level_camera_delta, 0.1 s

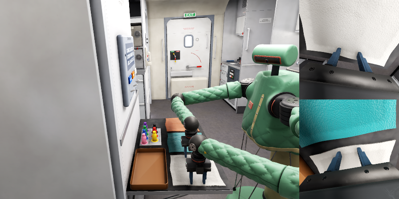R 214 678 963, 1 100 0, 100 -1 -4, 49. L 203 678 748, 0 100 0, 100 0 -3, 50. Base. Camera 694, -2 31 95, 100 5 0

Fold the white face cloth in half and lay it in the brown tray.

R500502500500500500500 L500503500500500500500 B500500500
